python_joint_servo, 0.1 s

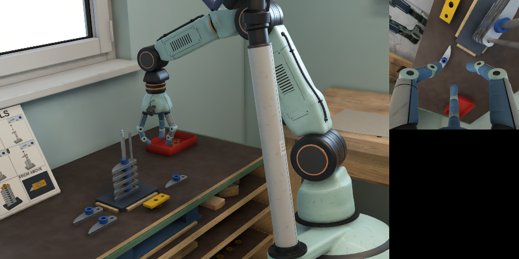R joints -21 12 94 -4 65 9, 433 168 170, -2 0 -100, 97 23 -2, 54, tips 0 -35 147, 31 18 147, -30 17 146. Torso joints 161. Base. Camera -809 1021 707, 74 -59 -32, -63 -77 -4
arm.servo_j([-0.375, 0.206, 1.639, -0.069, 1.132, 0.164])
arm.gripper.move(0.054)
arm.move_thumb(0.000, -0.035, 0.147)
arm.move_index(0.031, 0.018, 0.147)
arm.move_middle(-0.030, 0.017, 0.146)
torso.move(0.161)
base.move(0.000, 0.000, 0.000)

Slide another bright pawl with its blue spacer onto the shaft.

arm.servo_j([-0.311, 0.218, 1.758, -0.068, 0.989, 0.130])
arm.gripper.move(0.055)
arm.move_middle(-0.031, 0.017, 0.147)
